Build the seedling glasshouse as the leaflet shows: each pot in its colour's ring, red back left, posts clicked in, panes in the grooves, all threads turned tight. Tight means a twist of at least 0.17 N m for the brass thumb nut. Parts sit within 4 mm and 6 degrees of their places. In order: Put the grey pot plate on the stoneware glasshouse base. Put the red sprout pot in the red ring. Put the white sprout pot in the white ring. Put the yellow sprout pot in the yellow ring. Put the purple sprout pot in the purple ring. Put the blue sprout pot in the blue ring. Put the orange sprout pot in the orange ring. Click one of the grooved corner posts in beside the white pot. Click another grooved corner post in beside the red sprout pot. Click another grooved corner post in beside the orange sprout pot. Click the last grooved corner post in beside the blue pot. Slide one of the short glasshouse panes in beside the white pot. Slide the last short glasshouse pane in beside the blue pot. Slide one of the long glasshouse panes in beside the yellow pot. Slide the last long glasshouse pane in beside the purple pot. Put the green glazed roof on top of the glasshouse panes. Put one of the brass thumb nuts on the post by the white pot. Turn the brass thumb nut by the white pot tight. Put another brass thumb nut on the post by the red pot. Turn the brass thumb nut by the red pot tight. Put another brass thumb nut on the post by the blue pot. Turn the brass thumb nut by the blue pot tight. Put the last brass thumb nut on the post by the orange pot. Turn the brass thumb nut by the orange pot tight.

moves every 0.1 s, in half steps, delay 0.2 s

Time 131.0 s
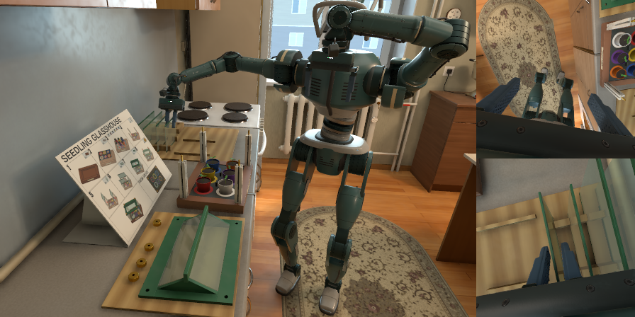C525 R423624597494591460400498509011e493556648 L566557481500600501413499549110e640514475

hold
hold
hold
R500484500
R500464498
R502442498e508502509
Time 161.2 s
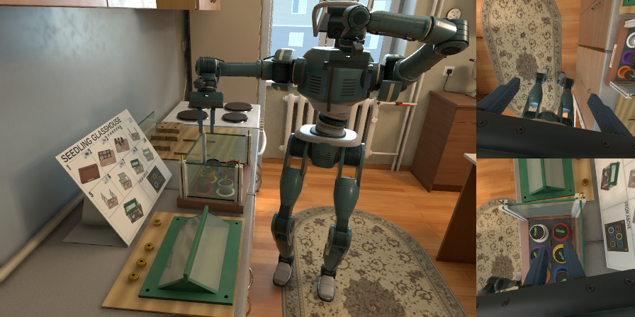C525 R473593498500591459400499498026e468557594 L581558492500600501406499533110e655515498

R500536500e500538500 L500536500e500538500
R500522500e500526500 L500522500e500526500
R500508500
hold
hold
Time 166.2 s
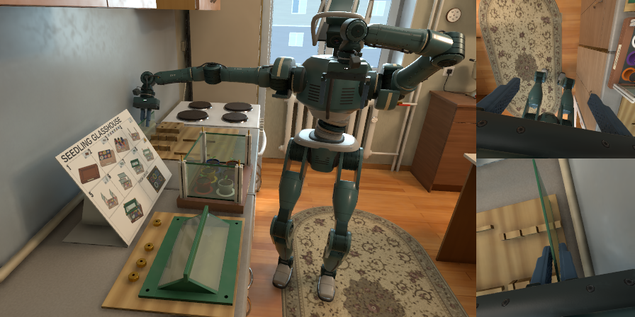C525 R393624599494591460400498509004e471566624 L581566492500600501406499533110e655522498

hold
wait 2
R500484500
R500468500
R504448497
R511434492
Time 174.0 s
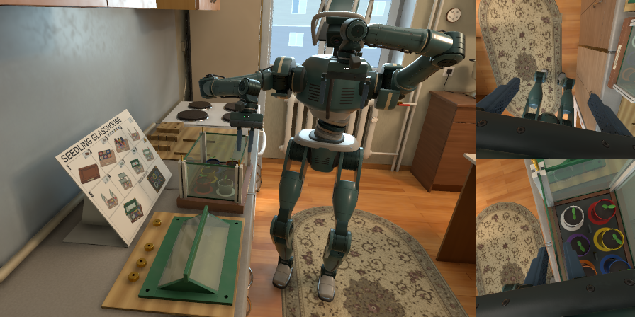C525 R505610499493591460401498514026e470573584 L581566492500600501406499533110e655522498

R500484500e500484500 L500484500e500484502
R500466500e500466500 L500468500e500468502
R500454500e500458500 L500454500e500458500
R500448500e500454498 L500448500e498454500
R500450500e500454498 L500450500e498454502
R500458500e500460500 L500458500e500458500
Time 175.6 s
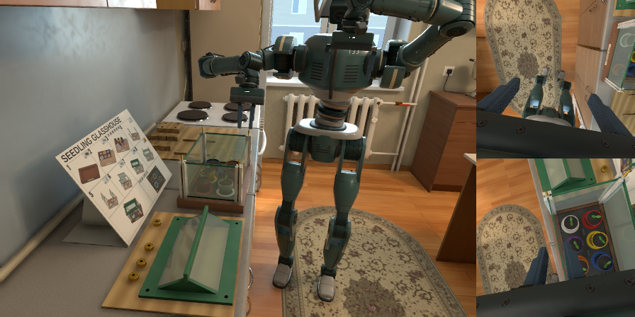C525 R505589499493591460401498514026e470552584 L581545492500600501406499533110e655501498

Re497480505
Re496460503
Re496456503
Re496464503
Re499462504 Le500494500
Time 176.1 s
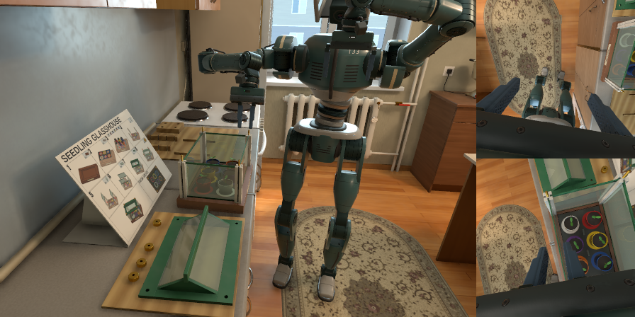C525 R505589499493591459401498514026e470546584 L581545492500600501406499533110e655501498

Re501458504
Re502460502
R502500500e502464502
Re504474497
hold
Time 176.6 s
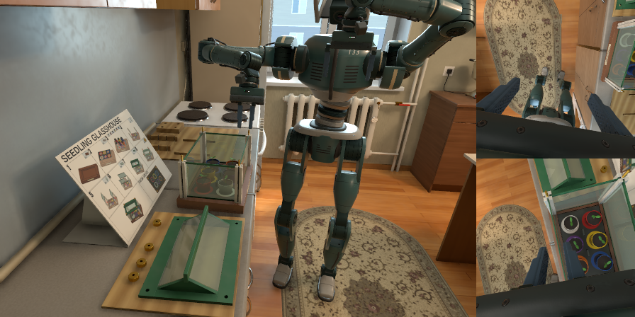C525 R505589499493591459401499515026e470535585 L581544492500600501406499533110e655501498

hold
hold
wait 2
B502502499
B505504497
B507507494
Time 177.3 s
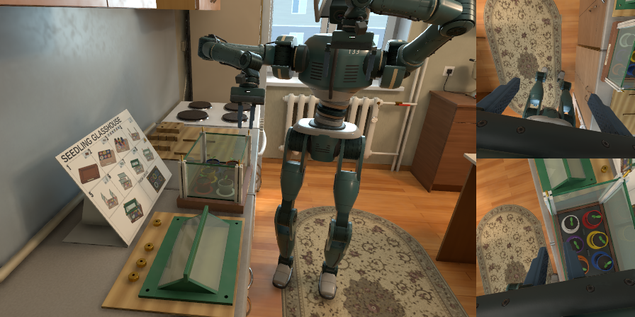C525 R505589499493591459401499515026e470534585 L581544492500600501406499534110e655501498

B509509492
B512512491
B515514489
B518516486
B520518485
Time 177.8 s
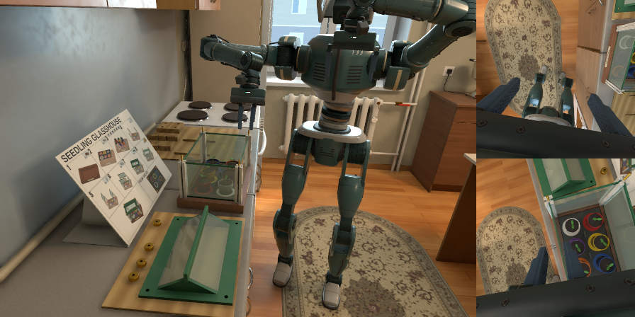C525 R506589495491591459402499517026e473534582 L581544485500600501407499536110e655501489

B522521483
B524523481
B527525479
B529526478
B531528477
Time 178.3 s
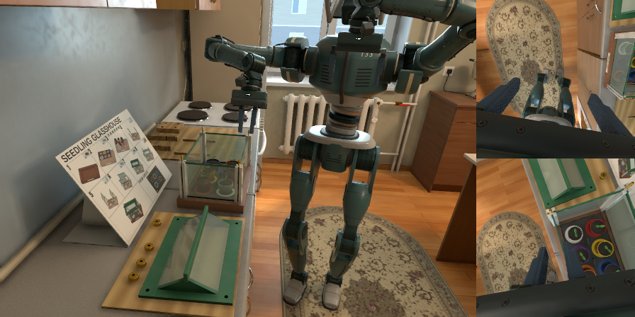C525 R506589486489591460403499524026e479534575 L580544471500600501409499542110e654501470

R500500500 B532530476
B534532474
B536533472
B538534471
B539535471
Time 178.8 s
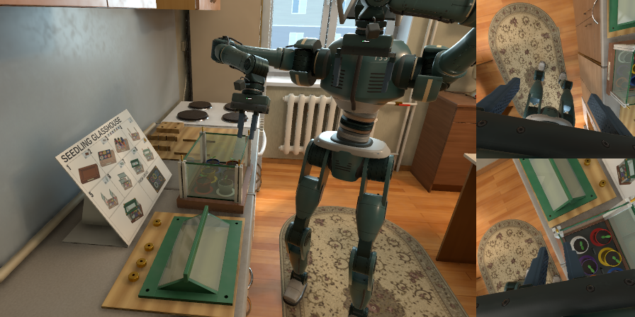C525 R505589473485591461406499533026e487534564 L578544452500600501414499551110e651501443

B540537470
B541537469
B542538468
B543539467
B543539467
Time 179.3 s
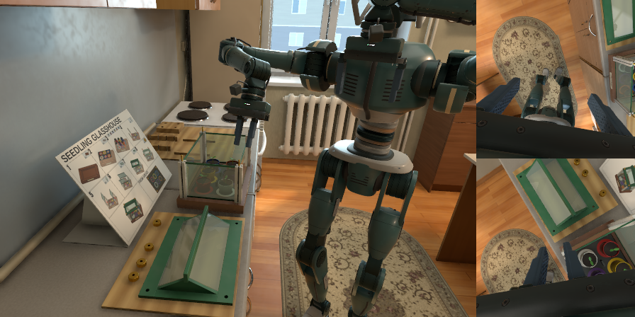C525 R502589458481591463410499544026e494534550 L572544428500600501420499560110e644501412

B543539468
B544540467
B544540467
B543539467
B543539467
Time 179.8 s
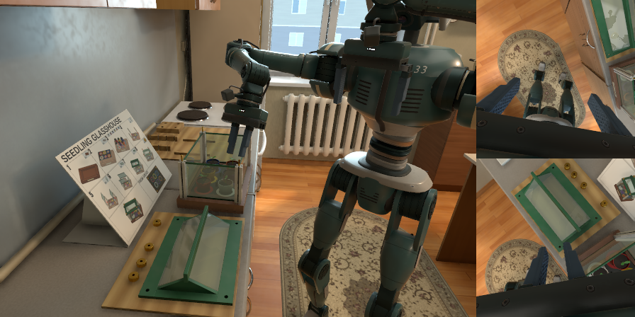C525 R497589441476591466416499554026e501534535 L563544404500600501428499570110e633501379

B542538468
B541537469
B541537469
B540537470
B539536470
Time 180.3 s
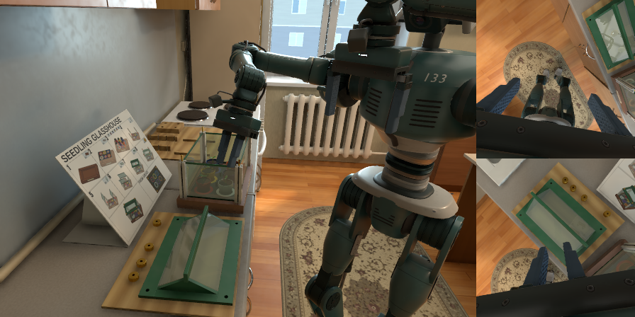C525 R490589427473591469423499564026e505534519 L551544382500600501437499578110e617501348

B537534472
B535532473
B534531474
B532529476
B530528477
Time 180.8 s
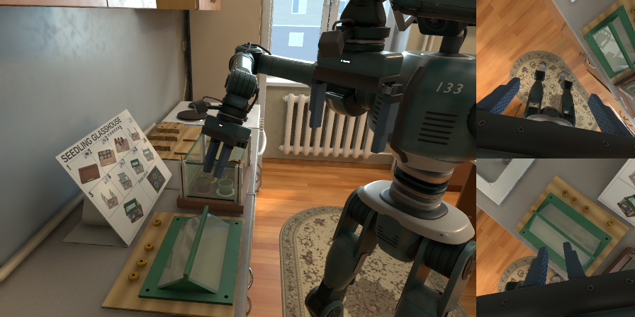C525 R483589415469591472430499572026e507534505 L539544363500600501446499584110e601501323

B528526478
B526524480
B524522482
B522521484
B519518485
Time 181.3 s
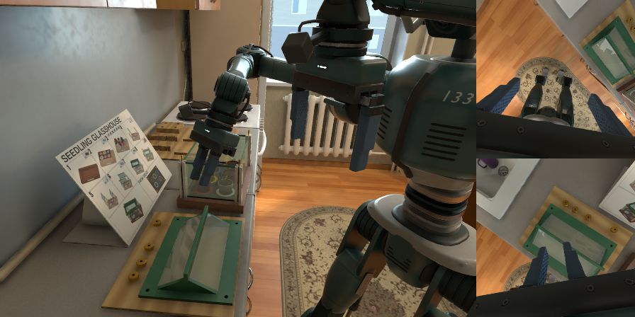C525 R477589406467591475436499577026e508534494 L528544350500600501452499588110e587501305

B517516487
B514513489
B511511491
B509508493
B506506496
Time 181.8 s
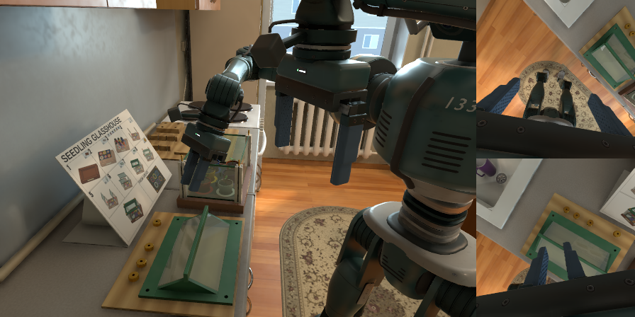C525 R473589401466591476440499580026e508534487 L521545343501600501456499590110e579501296

B503503498
hold
hold
hold
hold
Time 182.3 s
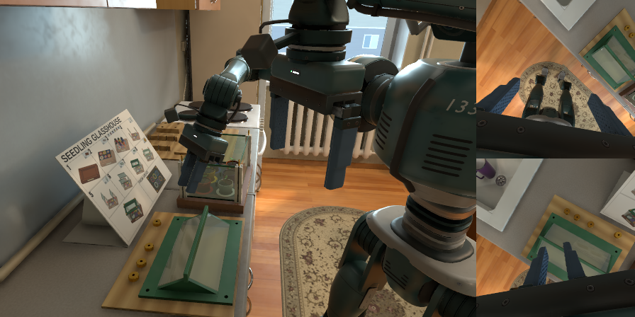C525 R472589400466591476440499580026e508534486 L520544342500600501457499590110e577501294

R501508506498486502514
R503518516498468502500
R507528529496446503500
R509538537492430503500
R510542541491424504500
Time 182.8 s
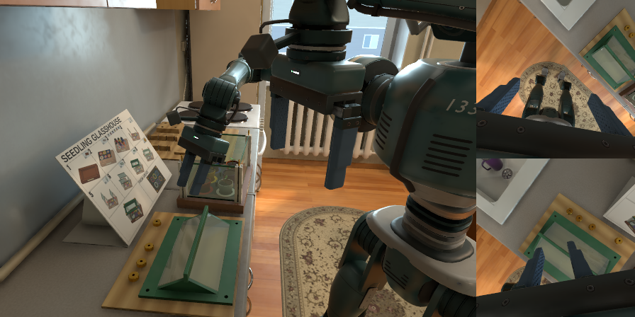C525 R473592404471590468424499565040e512537492 L520544342500600501457499590110e577501294

R511540539492426503500
R508530531494438503500
R506520521494456501500
R504510511498476500500
hold
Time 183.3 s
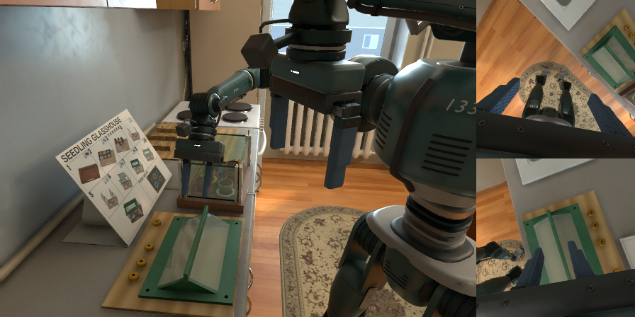C525 R475601412494587451401500512040e520543501 L520544342500600501457499590110e577501294

hold
R500500500
R500504500
R500516500
R500532500
R500556500
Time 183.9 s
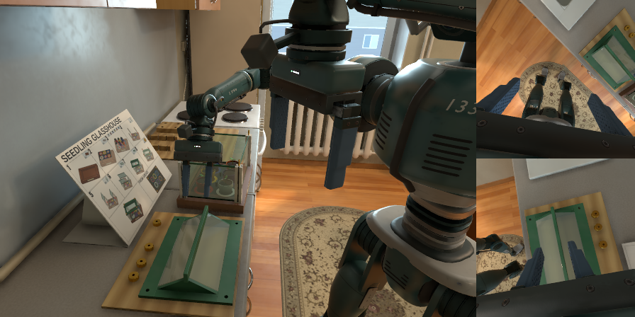C525 R476602413496587451400500508040e520543501 L520544342500600501457499590110e577501294

R498576500e490512492
R498588502e488512488
R500588500
R500582500
R500570500
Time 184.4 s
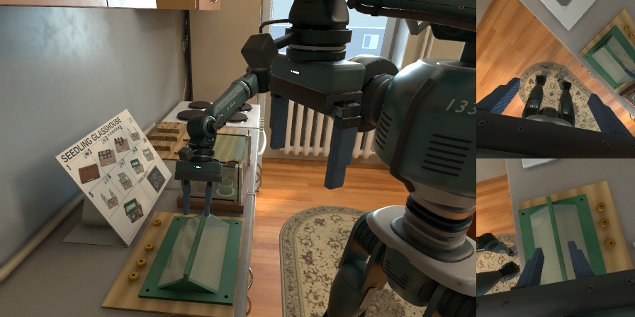C525 R476620413496587451400500508040e517547498 L520544342500600501457499590110e577501294

R500552502
R500532500
R498516500
hold
hold
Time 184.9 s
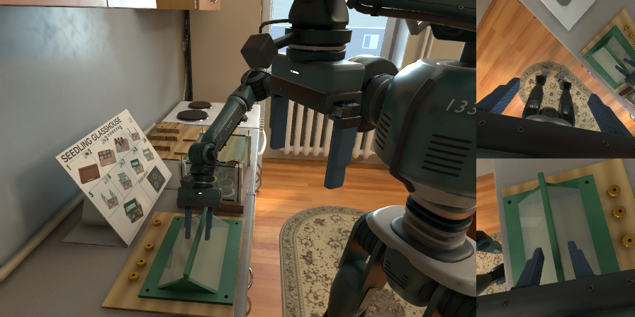C525 R476635413496587451400500508040e514551495 L520544342500600501457499590110e577501294

R502498500500500500460
hold
hold
hold
hold
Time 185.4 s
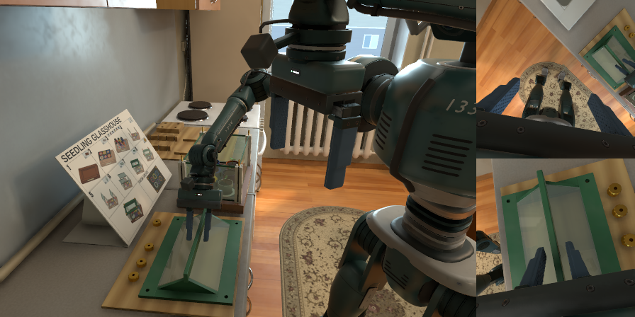C525 R476635413496587451400500508024e514551495 L520544342500600501457499590110e577501294

hold
hold
hold
R500484500
R500462500
R498424502
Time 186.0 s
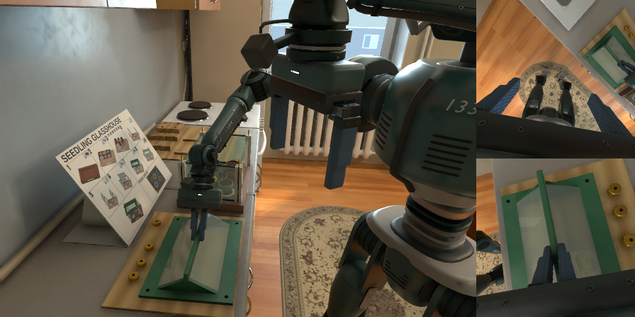C525 R476635414496587452400500508010e515551495 L520544342500600501457499590110e577501294

R499392506
R501374514
R504372522498502500500
R504374534
R505380548
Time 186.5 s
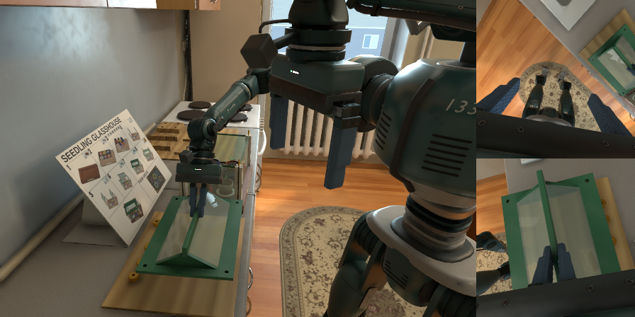C525 R476611416496588452400500508010e521544502 L520544342500600501457499590110e577501294

R507394570
R510410590498502500500
R512440608
R512466620500502500500
R513490628500502500500e578522534 Le500500500
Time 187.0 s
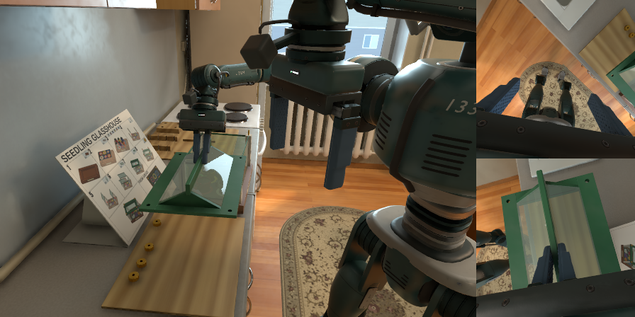C525 R478583433495587451401500510010e536543513 L520544342501600501457499590110e577501294

R514504630500504500500
R513510628
R514512630500502500500
R512512632500504500500
R513512628e540514507
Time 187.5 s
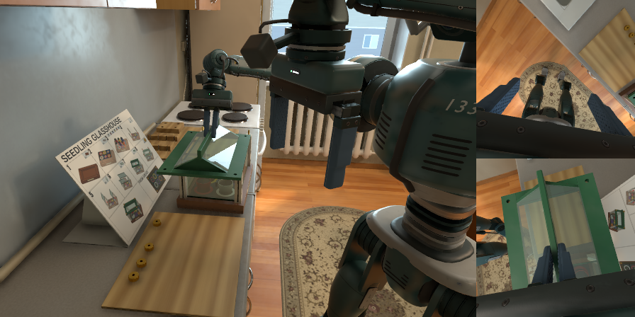C525 R481583467495587451401501512010e555548520 L520544342500600501457499590110e577501294

R513510626e531512504
R513510614500502502500e519510503
R509508584
R506504554500502500500
R503500526
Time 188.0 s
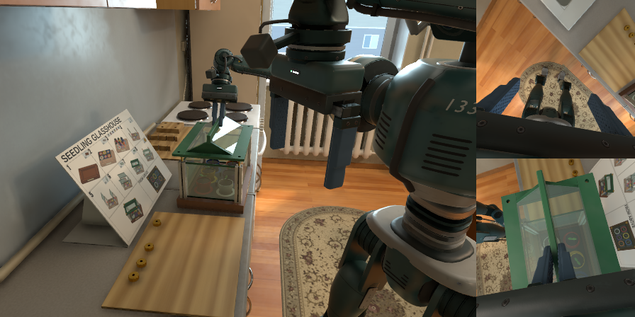C525 R485586498493587451401500514010e563550521 L520544342500600501457499590110e577501294

hold
hold
R500498500
R498502500
R498504500
R496506499
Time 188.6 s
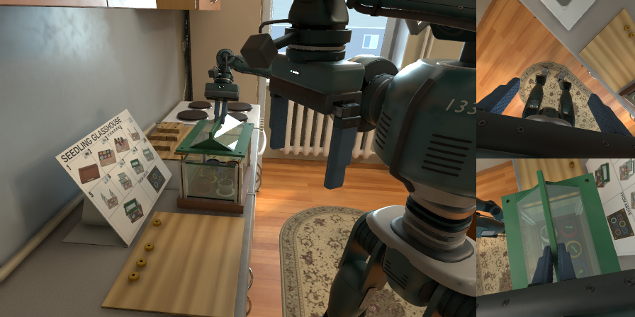C525 R485587503493587451401501514010e562550521 L520544342500600501457499590110e577501294

R496508499
R498508500
R500508500
R500508500
R502508500
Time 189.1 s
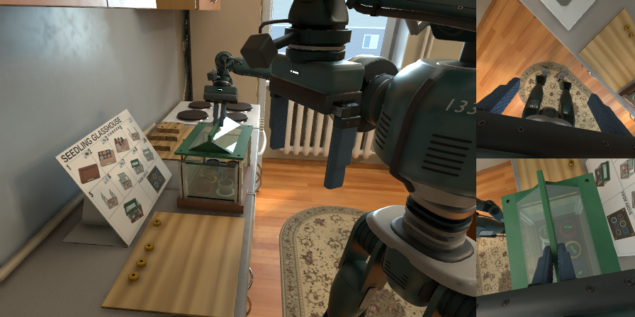C525 R484589503493587451401501514010e562550521 L520544342500600501457499590110e577501294

R502508500
R500510500
R500508500
R500508500
R500508500
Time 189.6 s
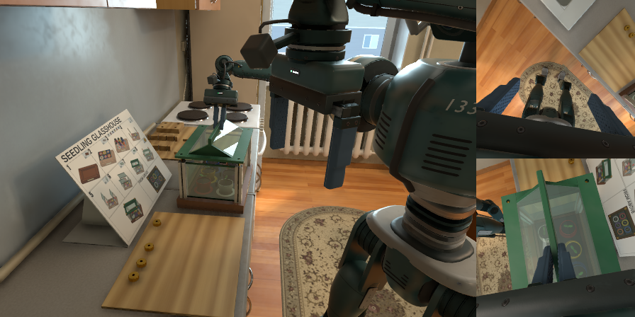C525 R485592503493587451401501514010e562550521 L520544342500600501457499590110e577501294

R500508502
R500508502
R500506500
R500502500502502500500
hold
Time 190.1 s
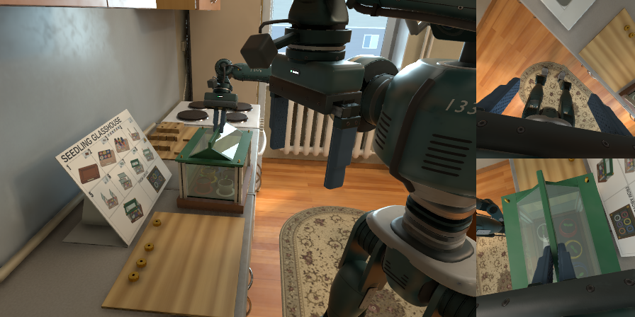C525 R485595503494587451401501514010e562550521 L520544342500600501457499590110e577501294

R500498500
hold
R500500500500500500530
hold
hold
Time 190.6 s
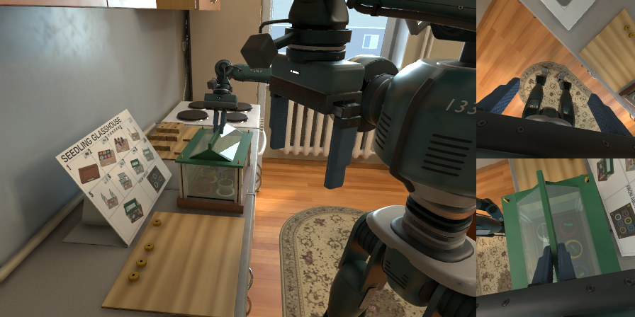C525 R485595503494587451401501514014e562550521 L520544342500600501457499590110e577501294

hold
hold
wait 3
R500498500
R500484498
R497464494
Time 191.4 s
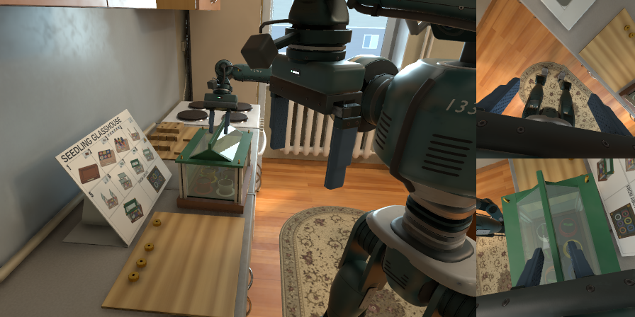C525 R485595503494587451401501514040e562550521 L520544342500600501457499590110e577501294

R490442477504496499500
R484432456506490499500e464496494
R470448426510484498500
R460474404514480499500
R455504390518478499500
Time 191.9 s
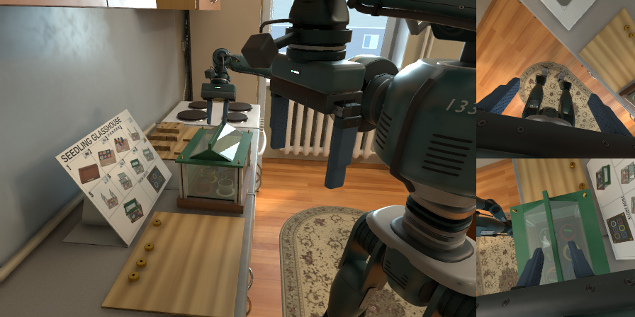C525 R482583497496588453401501510040e556548520 L520544342500600501457499590110e577501294

R453524389516476501500
R453536391516476501500
R455542390514478501500
R453542391515478503500
R453542391515478503500
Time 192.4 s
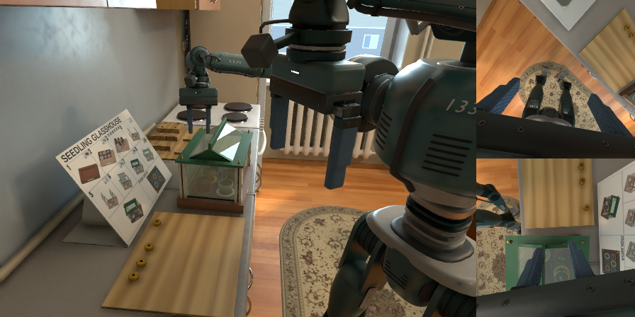C525 R469587468505595468401501489040e534542511 L520544342500600501457499590110e577501294

R454542395515478505500
R452542395515478505500e415490416
R452542393515478505500e422490409
R452542393516478507500
R454550397514478508500
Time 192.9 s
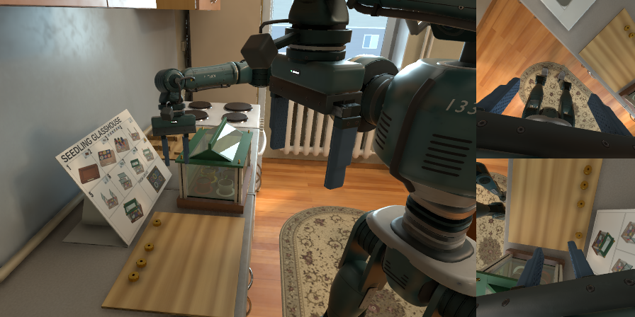C525 R457598439507598484405502468040e510540490 L520544342500600501457499590110e577500294

R455558401514478508500
R457572408512480508500
R460584418510484508500
R468596439507488507500
R478598457505490505500
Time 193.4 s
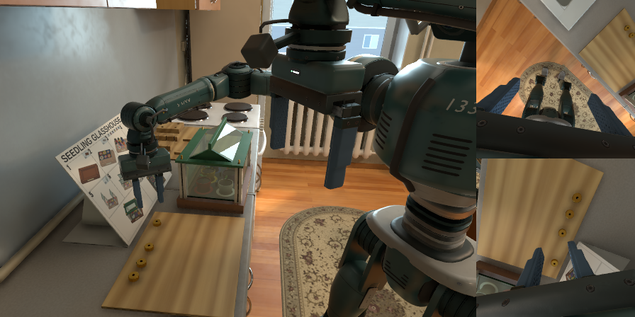C525 R445614412503600498413501450040e497546460 L520544342500600501457499590110e577500294

R488580480
R495550495
R496524501500500502500
hold
hold
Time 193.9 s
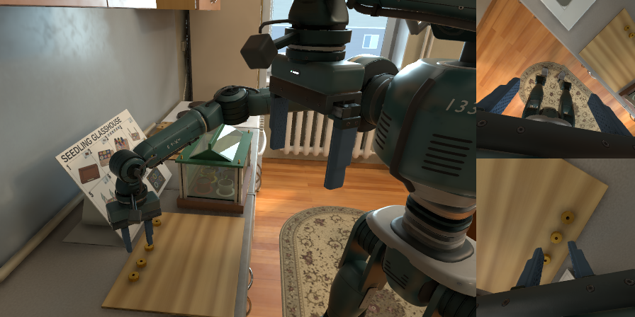C525 R441634404500600501416501445040e497556448 L520544342500600501457499590110e577500294

hold
hold
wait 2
R500498502
hold
hold
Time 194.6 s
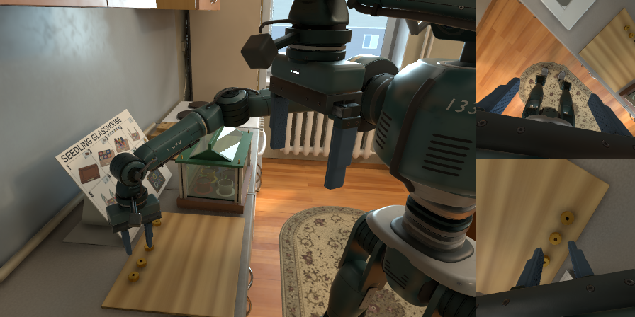C525 R441634404500600501417501445040e497555449 L520544342500600501457499590110e577501294

hold
R500514500
R500528498
R502542498
R501546496
